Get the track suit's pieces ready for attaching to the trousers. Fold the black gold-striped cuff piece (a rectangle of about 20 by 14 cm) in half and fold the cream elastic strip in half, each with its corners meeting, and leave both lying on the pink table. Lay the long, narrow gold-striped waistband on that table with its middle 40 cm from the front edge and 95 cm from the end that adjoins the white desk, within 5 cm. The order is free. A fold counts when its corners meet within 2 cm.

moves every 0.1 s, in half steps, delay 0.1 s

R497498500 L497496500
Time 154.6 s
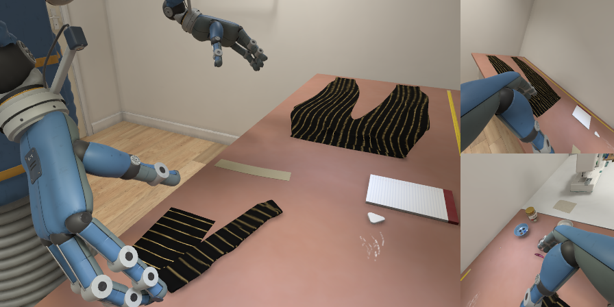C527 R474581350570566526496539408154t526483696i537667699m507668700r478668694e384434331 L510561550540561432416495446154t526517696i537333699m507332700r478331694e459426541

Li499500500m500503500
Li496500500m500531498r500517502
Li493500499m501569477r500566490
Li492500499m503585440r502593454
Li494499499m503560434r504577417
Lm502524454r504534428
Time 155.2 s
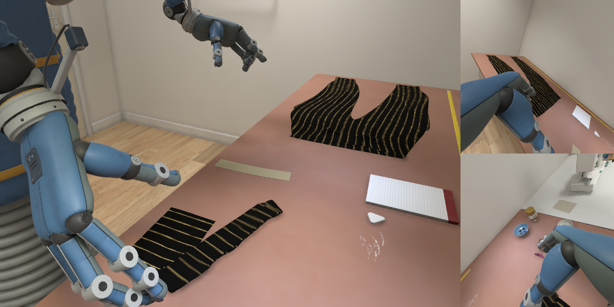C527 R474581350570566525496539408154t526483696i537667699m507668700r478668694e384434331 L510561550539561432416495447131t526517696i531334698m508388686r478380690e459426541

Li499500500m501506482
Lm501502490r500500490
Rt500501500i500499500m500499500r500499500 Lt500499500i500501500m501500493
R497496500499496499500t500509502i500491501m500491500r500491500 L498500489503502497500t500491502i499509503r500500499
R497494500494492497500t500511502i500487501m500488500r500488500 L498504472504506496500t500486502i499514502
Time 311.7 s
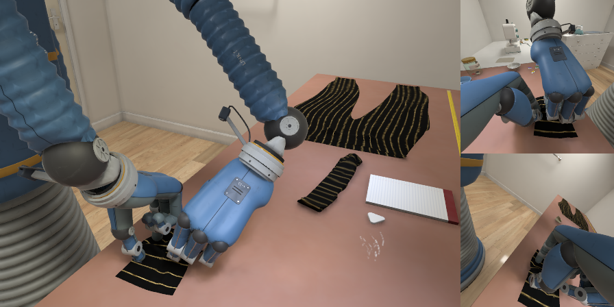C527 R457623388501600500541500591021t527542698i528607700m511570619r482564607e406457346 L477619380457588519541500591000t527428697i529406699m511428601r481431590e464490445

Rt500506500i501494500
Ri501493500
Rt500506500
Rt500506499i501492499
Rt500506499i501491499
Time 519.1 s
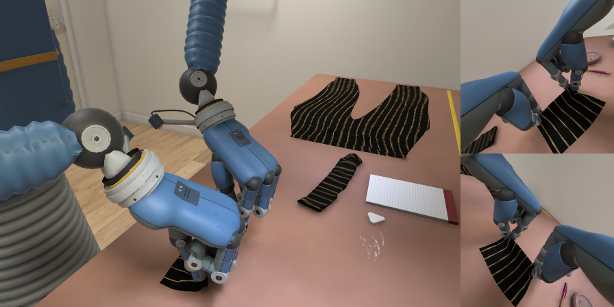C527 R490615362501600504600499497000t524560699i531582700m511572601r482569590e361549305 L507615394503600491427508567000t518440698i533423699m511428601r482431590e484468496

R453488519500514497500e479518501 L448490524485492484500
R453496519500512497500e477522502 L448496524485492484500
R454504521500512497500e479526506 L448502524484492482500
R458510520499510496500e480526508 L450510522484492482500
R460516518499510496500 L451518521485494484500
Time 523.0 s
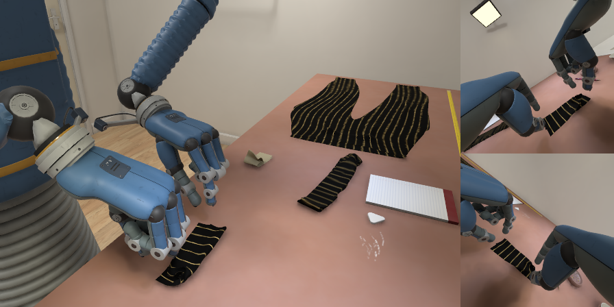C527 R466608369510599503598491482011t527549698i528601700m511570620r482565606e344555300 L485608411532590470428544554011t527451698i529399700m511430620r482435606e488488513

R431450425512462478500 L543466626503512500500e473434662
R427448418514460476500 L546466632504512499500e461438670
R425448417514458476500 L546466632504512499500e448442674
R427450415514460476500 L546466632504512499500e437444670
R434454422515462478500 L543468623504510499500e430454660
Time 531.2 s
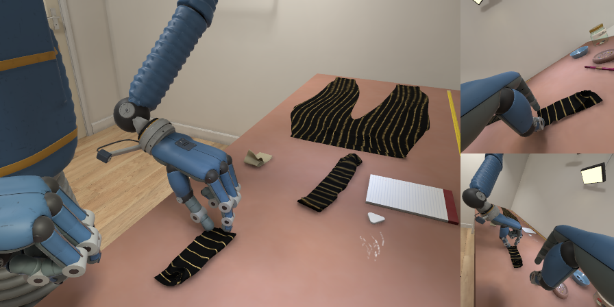C527 R443590342530591528589463527011t526549698i528601700m511570620r482565606e295516277 L493620402531594485416534541010t527450697i529399700m511430620r482435606e486492491

L517508495517500533500t500503501
L516508496516500532500
L514508498513500529500
L510506499509500522500
L506506500506500516500
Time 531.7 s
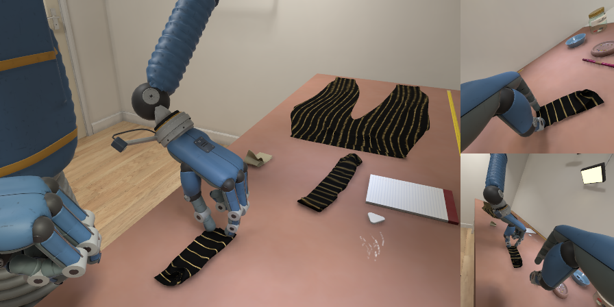C527 R443590342530591528589463527011t526549698i528601700m511570620r482565606e295516277 L495622401510599495411511544011t527451698i529399700m511430620r482435606e485482492

Le500502500
Lt499503501
hold
hold
Lt499502501
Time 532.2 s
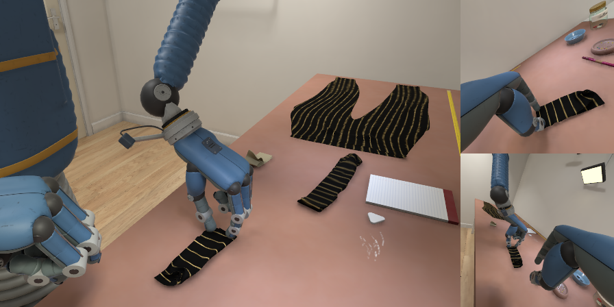C527 R443590342530591528589463527011t526549698i528601700m511570620r482565606e295517277 L495622401505600498410505544011t527452698i529399700m511430620r482435606e485479493

hold
L498502504500500500500
L498504504501500501500t499502500
L500504503
hold
hold
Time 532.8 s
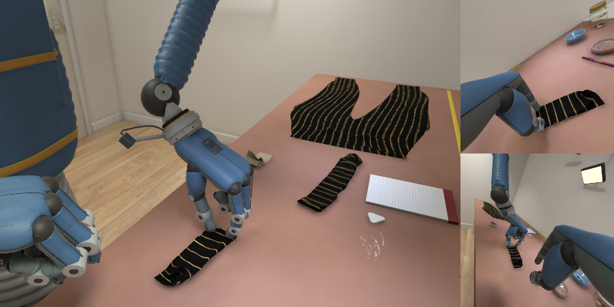C527 R443590342530591528589463527011t526549698i528601700m511570620r482565606e295517277 L495622400504600498410504544011t527452698i529399700m511430620r482435606e485479493

L498504504500500500500
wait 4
L495504507t500495500i500505500
L493504507
L490504510t500494500i500505500
L490504510t500494500i501505500
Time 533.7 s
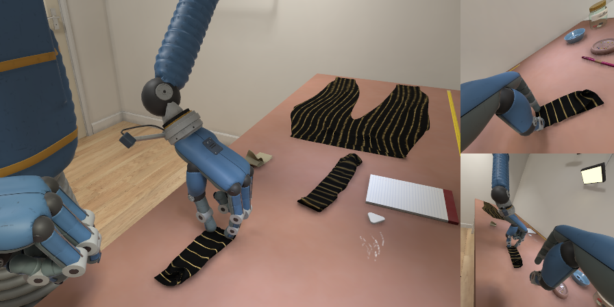C527 R443590342530591528589463527011t526549698i528601700m511570620r482565606e295517277 L495622400503600498410504544009t526450698i529401700m511430620r482435606e485479493

L488504511t500494500
L488504511t501490497i502510497m500500497r500500498
L490504510t502480494i503519494m500501495r500500495
L491502508t502481494i503518494m500501495
Lt501488496i502511496m500500495r500500495
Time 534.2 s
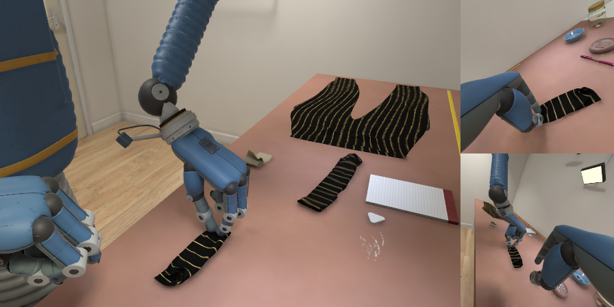C527 R443590342530591528589463527011t526549698i528601700m511570620r482565606e295517277 L493623402504600498410504544000t527437696i531414698m511431617r482435604e485479493

Lt501492497i501509497m500500495r500500495
Lt500496499i500505499m500500495
Lt500499500i500501500m500500495r500499496
Lt500502501i500499501m500500495r500499496
Lt500502501i500499501m500500495r500499496
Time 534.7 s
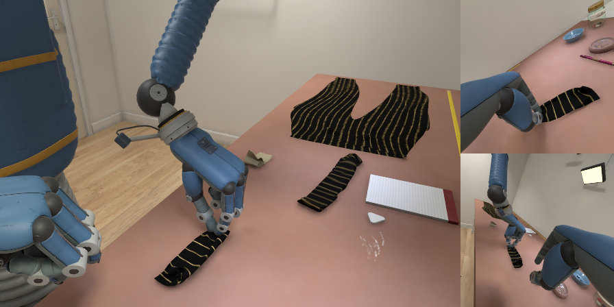C527 R443590342530591528589463527011t526549698i528601700m511570620r482565606e295516277 L493623402504600498410504544000t527435696i531415698m511431609r482435596e485479493

Lt500502501i500499500m500498498r500498499
Lt500502501i500499500m500499502r500499502
Lm500499505r500500504
L497502506497500494500t500502501i499499501m500500506r500502505
L497502506495500488500t500503501m500500505r500502505
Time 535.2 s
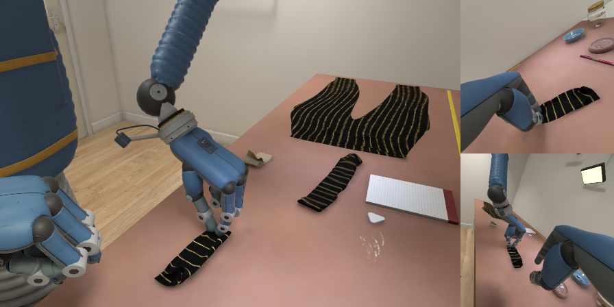C527 R443590342530591528589463527011t526549698i528601700m511570620r482565606e295517277 L493623402504600498410504544000t526437697i531413699m511430608r482433596e485479493

L491504508488500478500m500501505r500501505
L487504509486500470500t500502501
L483504511482500463500m500500503r500500503e503574486
L483506511480500458500
L481508512479500457500m500500502
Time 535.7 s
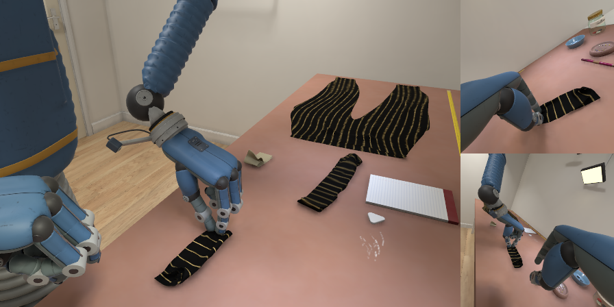C527 R442590342530591528589463527011t526549698i528601700m511570620r482565606e295517277 L492622402514599493411516543000t527437697i530412700m511430615r482435602e486484493

L483508511479500457500t499501500r500500501
L484510509482500463500
L487510507486500470500
L491508505489500480500m500500501r500500501
L496506504
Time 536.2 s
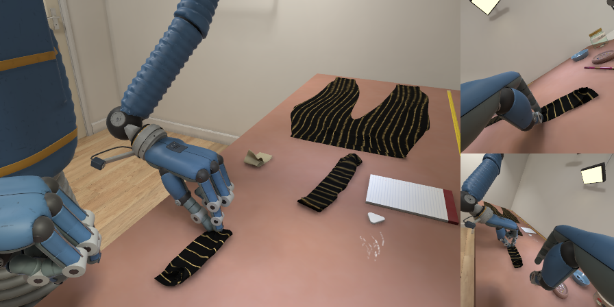C527 R443590342530591528589463527011t526549698i528601700m511570620r482565606e295516277 L490622403540589480420545539000t527435697i530412700m511430617r482435604e485499488

Lt500508502i500496500m499500503r500501502
Lt500510502
Lt500511502
Lt500511502
Lt501512503
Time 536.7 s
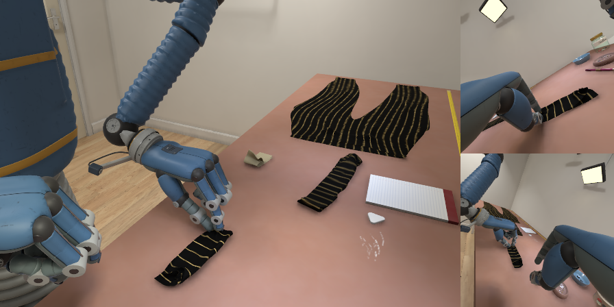C527 R443590342530591528589463527011t526549698i528601700m511570620r482565606e295516277 L490622403545587477422550538000t526436696i530408700m510430620r482436606e484502486

L500498503500500500500t501513503
Lt501513504
L497498503t501514504
Lt500513503
Lt500513503
hold
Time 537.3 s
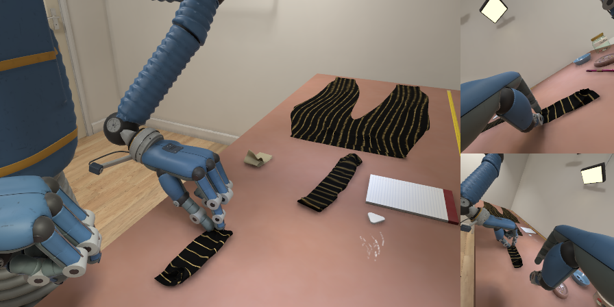C527 R443590342530591528589463527011t526549698i528601700m511570620r482565606e295516277 L491621403545586477422550538000t527441698i530408700m510430620r482436606e484501486

hold
R505500509499496496500
R509506513497490494500
R519514521495482488500e531530504
R527520527494474484500e538548509
R534526531492468480500
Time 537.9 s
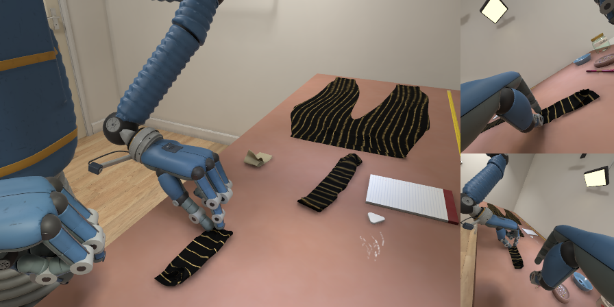C527 R444591343532591528586460532011t526549698i528601700m511570620r482565606e297517277 L490620403545586477422551538000t527442698i530408700m510430620r482436606e484501486

R540528534492464477500
R542530537492464474500
R544530538493462471500
R544530538493462471500
R545532537493462471500
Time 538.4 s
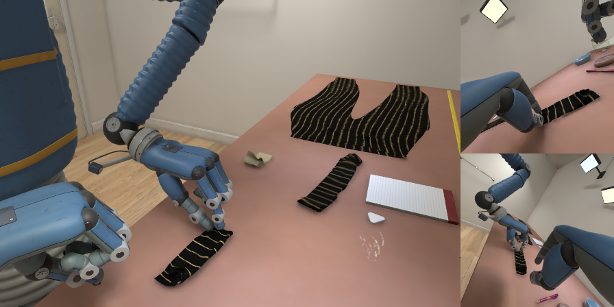C527 R452597349538587532569451553011t526549698i528601700m511570620r482565606e305531281 L490620403545586477422551538000t527442698i530408700m510430620r482436606e484501486

R545532537491462473500
R545534537491462473500 Lt499512503
R540532537491464473500
R534532534491466476500e572568545
R529534531494474481500 Lt499511502
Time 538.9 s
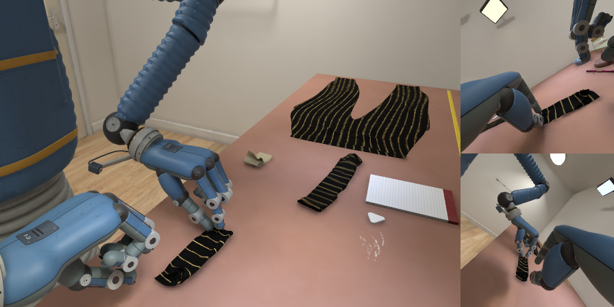C527 R460603356543582538546444569011t526549698i528601700m511570620r482565606e316548289 L490620403545586477422551538000t527442698i530408700m510430620r482436606e484501486

R526538531
R521544532
R520548533499498499500
R514548530
R512546527
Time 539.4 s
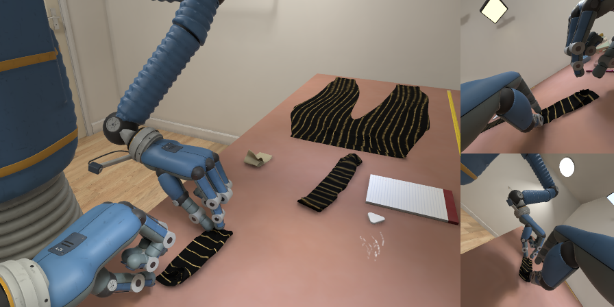C527 R465610361545579542532442575011t526549698i528601700m511570620r482565606e325557295 L490620403545586477422551538000t526442698i530408700m510430620r482436606e484501486

R506532521
hold
hold
hold
hold
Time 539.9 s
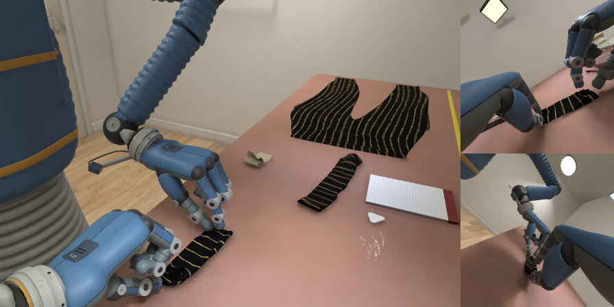C527 R467617365545579541532442575011t526549698i528601700m511570620r482565606e327560298 L490620403545586477422551538000t526442698i530408700m510430620r482436606e484501486

hold
R501496504494500503500
R503494506488498505500e523484495
R507492510477496510500 Lt499512502
R508490514470494514500
R509488516461492517500
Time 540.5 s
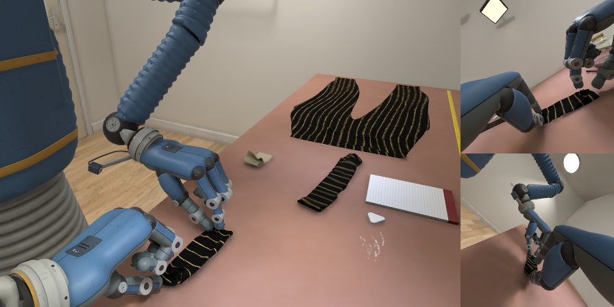C527 R467617365544581539533445577011t526549698i528601700m511570620r482565606e329558296 L490620403545586477422551538000t526442698i530408700m510430620r482436606e484501486

R511486517458492520500
R509486516455492520500e586418481 Lt499511502
R509488516455492520500e590424491
R509494516455492520500
R508500514458492520500
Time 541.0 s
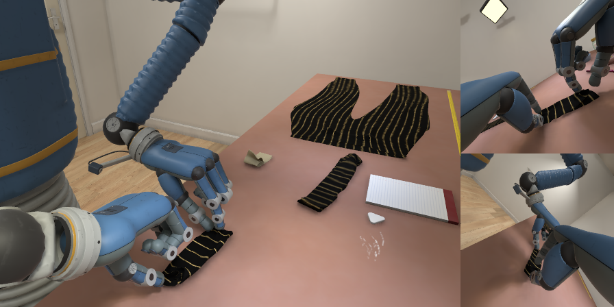C527 R469617367531593517534472590011t526549698i528601700m511570620r482565606e342542291 L490620403545586477422551538000t526443698i530408700m510430620r482436606e484501486

R505506512464494517500
R503512506470494514500
R500516503480496508500
R499518501
R497514503
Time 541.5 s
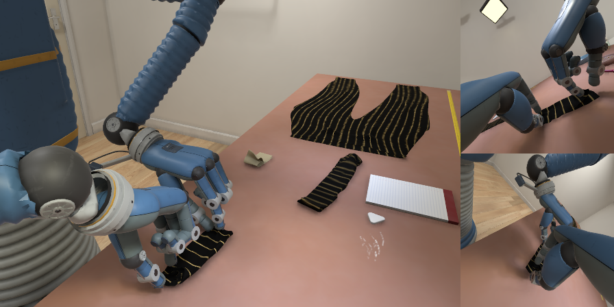C527 R469618367521598497532496595011t526549698i528601700m511570620r482565606e356532292 L490621403545586477422551538000t526442698i530408700m510430620r482436606e484501486

hold
R497502503500500500500
hold
hold
Lt499510503
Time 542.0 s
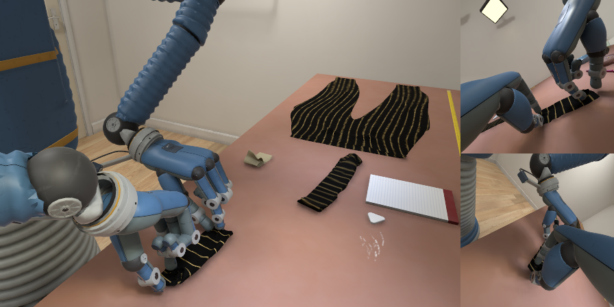C527 R469621367520598494531500595011t526549698i528601700m511570620r482565606e356532293 L490621403545586477422551538000t527442698i530408700m510430620r482436606e484501486

Rt500504500i500497500
R500498503t500505500i501496500
R500498506i501496500
R503498509t500504500i501496500e510512510
R501498510t500503500i500496500 Lt499511502
R502498511t500503500i500496500
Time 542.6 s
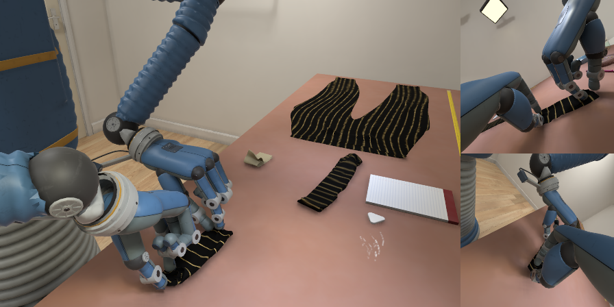C527 R469621367520598494531500595004t527554698i529597700m511570620r482565606e357533293 L490620403545586477422550538000t526442698i530408700m510430620r482436606e484501486

R501500510t500504500i500496500
Ri500496500
R501498507t499504500i500496500
Rt500504500i501495500
Rt500504500i501495500
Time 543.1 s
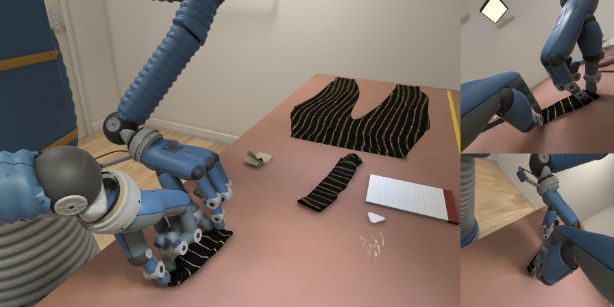C527 R470621369520598494531500595000t526560698i530590700m511570620r482565606e357534294 L490620403545586477422550538000t526442698i530408700m510430620r482436606e484501486

Rt500504500i501495500
R499498501t500504500i501495500 Lt499511502
Rt500505500i501494499
Rt500506500
Rt500503499i500496499
